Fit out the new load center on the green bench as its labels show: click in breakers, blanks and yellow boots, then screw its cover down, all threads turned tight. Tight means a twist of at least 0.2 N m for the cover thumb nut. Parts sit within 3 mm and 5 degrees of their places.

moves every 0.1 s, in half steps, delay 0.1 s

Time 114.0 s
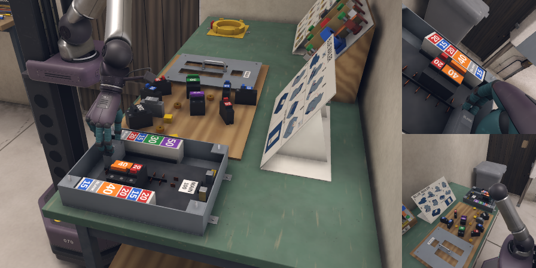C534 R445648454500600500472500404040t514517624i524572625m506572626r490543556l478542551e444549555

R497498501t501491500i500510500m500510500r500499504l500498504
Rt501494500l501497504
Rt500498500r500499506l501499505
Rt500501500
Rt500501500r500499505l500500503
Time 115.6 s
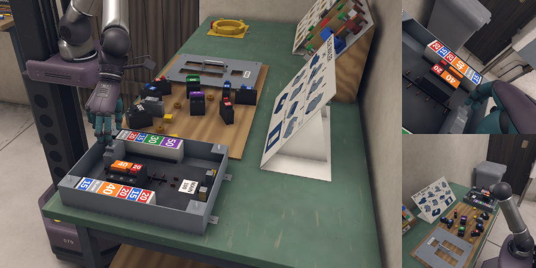C534 R445641456500600500479500402058t515510624i524583625m506583625r490540566l479539559e438543559

R531480627501416498500
R540486648498412499500
R543488661498410499500
R545492662498412499500
R541492656500414500500
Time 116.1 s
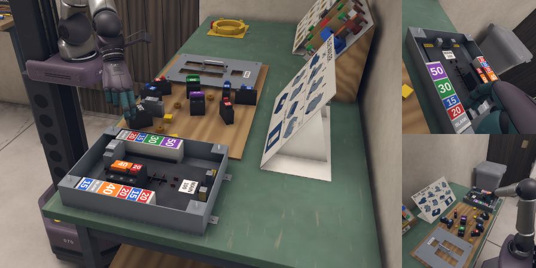C534 R453637482501600500536500407058t515510624i524583625m506583625r490540566l479539559e411529569

R539494646500416500500
R536496632500418500500
R533496615501420498500
R526496586503436497500
R519496556503454497500
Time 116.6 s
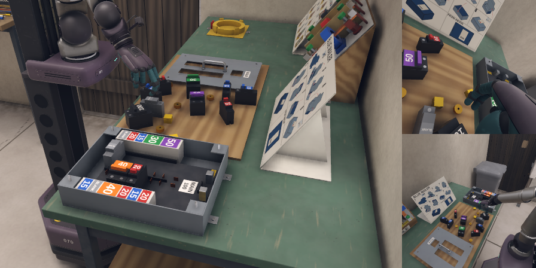C534 R461636512500600499584500445058t515510624i524583625m506583625r490540566l479539559e394526576

R510498531503474497500
hold
hold
hold
hold
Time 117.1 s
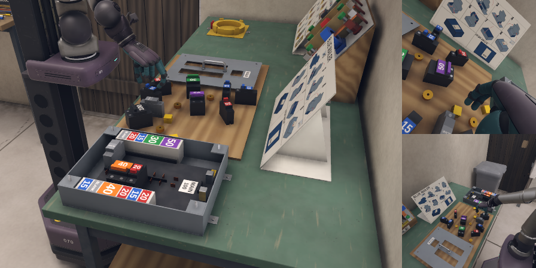C534 R463635520501600500593499464058t515510624i524583625m506583625r490540566l479539559e393526577

R498500499500500500500
hold
R499508502500496500500
R498524504499490502500
R499538506499484502500
R499546506499482502500
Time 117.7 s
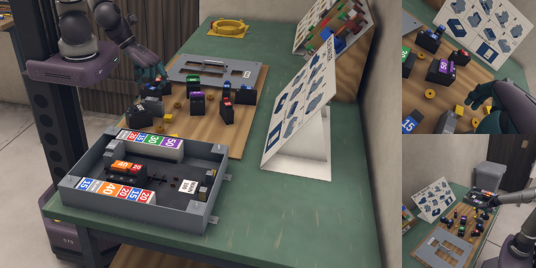C534 R463638520501600500594500467058t515510624i524583625m506583625r490540566l479539559e394526576

R498550504499484502500
R497556501
R499554502
R497542501
R497526501
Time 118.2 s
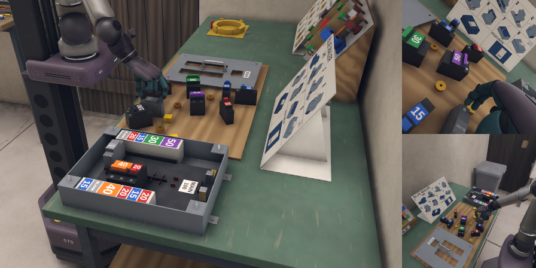C534 R463649521499600500597501475058t515510624i524583625m506583625r490540566l479539559e397528564

R497512501
hold
hold
hold
R499502502501500498500t500512500i500488500m500488500
hold
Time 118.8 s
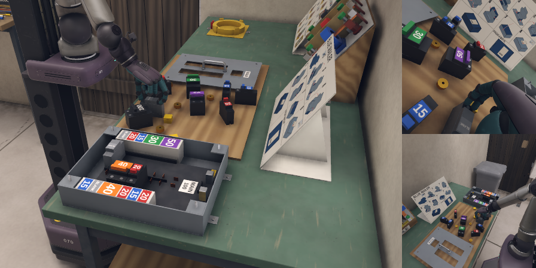C534 R463651521500600500597500475058t515510624i524583625m506583625r490540566l479539559e398529561

Rt500511500i500488500m500488500
Rt500511500i500499500m500498500
Rt501503499i499497499m500498499
Rt501513497i499492498m500493497r500500498l500500498
R500504500t502523494i498486497m499487496r500500497
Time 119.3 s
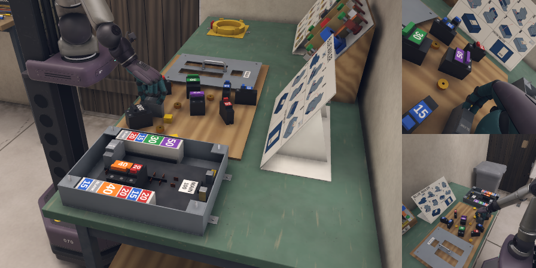C534 R463651521500600500597500475039t515519625i524573625m506574625r490540566l479539559e397529560

Rt503527493i499486497m499486496l501500497
Rt503528492i499484496m499485495r500500497
Rr500500497l501501498
Rl501501498
R498500499r500500497l500500498
R497490501l500500498
R500474500
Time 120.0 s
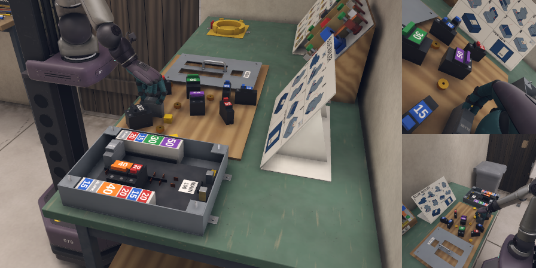C534 R463651521500600500597500475036t515520624i524572625m506572625r490540561l479540555e398529560

R500446500r500501497l500501498
R500424500
R497410501
R497408501m500486496r500501499l500501499
R497420501
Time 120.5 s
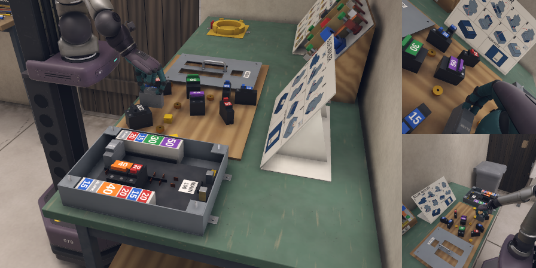C534 R464640521501600500597499475036t515520624i524571625m506572625r490541557l478541552e395526572

R498436499
R498460499r500501499
hold
hold
hold
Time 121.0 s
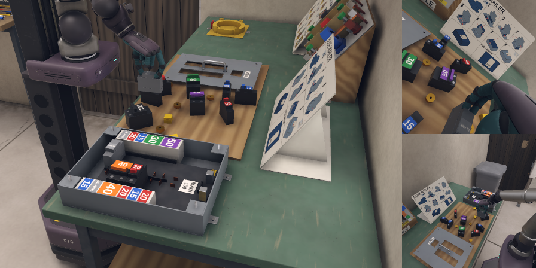C534 R463628521500600500597500475036t515520624i524571625m506572625r490542556l478542551e391526582

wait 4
R498502499
hold
hold
hold
R498488490500508500500
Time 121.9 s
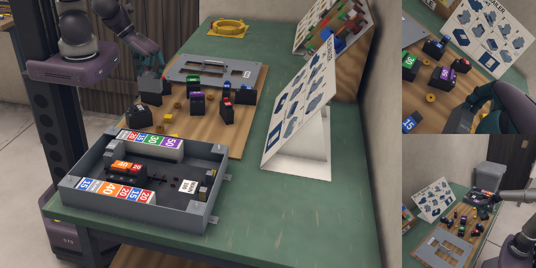C534 R463628521500600500597500475036t515520624i524571625m506572625r490542556l478542551e391526581

R493480475500518500500
R489476449500534500500
R483482425500550500500
R477486394500562500500
R470492369500568500500
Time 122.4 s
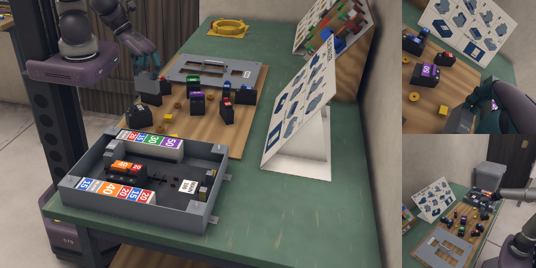C534 R461625512500600500589500455036t515520624i524571625m506572625r490542556l478542551e391526582

R467494352498572499500
R465496345498574499500
R466496343498574499500
R466498343497574501500
R464500342497572501500
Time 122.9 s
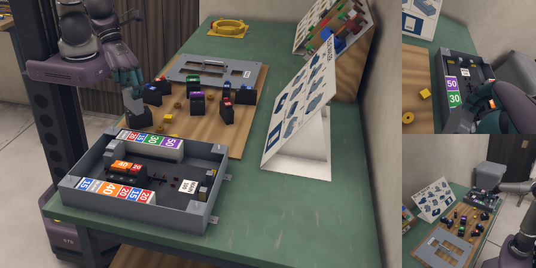C534 R454624481501600501554500416036t515520624i524571625m506572625r490542556l478542551e397527569

R464504342497572501500
R464510344497574501500
R467516350497574501500
R470520369497572501500
R476520391499566502500
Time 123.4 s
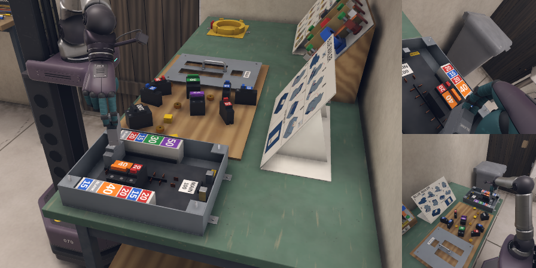C534 R447626447500600500503500400036t515520624i524571625m506572625r490542556l478542551e415535552

R482516422499552502500
R489510449497536501500
R493504475497520501500
hold
hold
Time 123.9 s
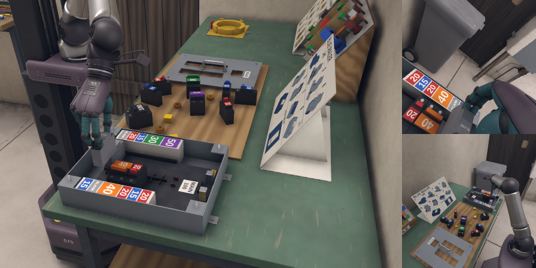C534 R444629433500600499472499404036t515520624i524571625m506572625r490542556l478542551e428545542

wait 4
R498498504
hold
hold
hold
R496514500505500498500
R496532498508502497500
R495550496511502496500
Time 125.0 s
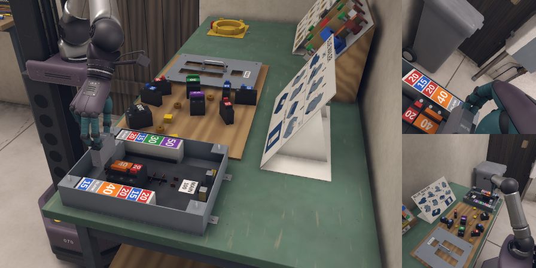C534 R444629433499600500472500404036t515520624i524571625m506572625r490542556l478542551e429546541

R496560494511500496500
R500562496510500498500
R501556498507500499500
R504538502
hold
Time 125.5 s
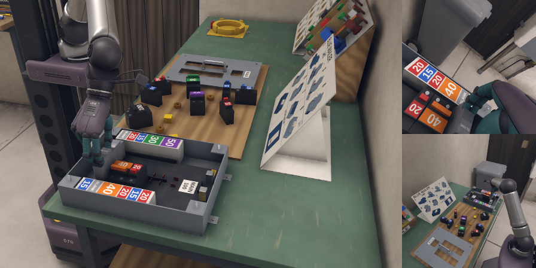C534 R444641432502600507471507405036t515520624i524571625m506572625r490542556l478542551e430551535

hold
hold
R499500502
R499504502
R501508503501498498500
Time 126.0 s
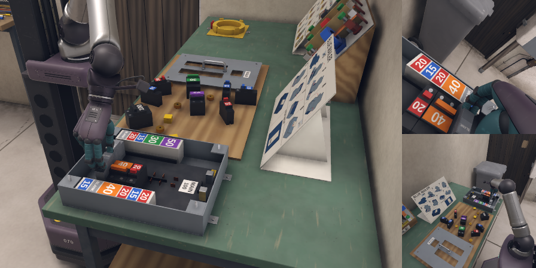C534 R444644432502600508471508405036t515520624i524571625m506572625r490542556l478542551e430552534

R501510503
R499512502
R498510499
R497508497
R498504495497500501500
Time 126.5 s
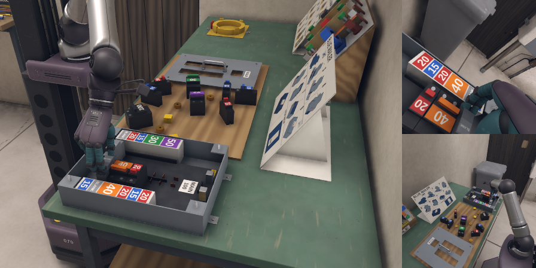C534 R444647432502600509472509404036t515520624i524571625m506572625r490542556l478542551e430553533

R497504501492500503500
R499504506488500503500
R500506511486500503500
R502508510488500503500
R500510509
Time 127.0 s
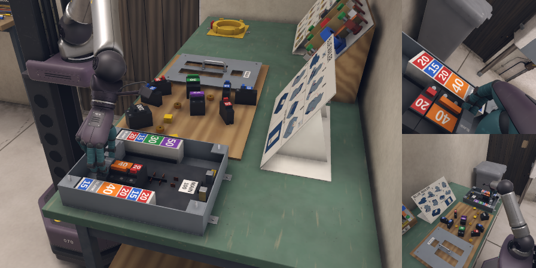C534 R444648433501600502472503404036t515520624i524571625m506571625r490542556l478542551e433553534

R499512506
R500512504
R498518504
R498522504500500500500
R498526504
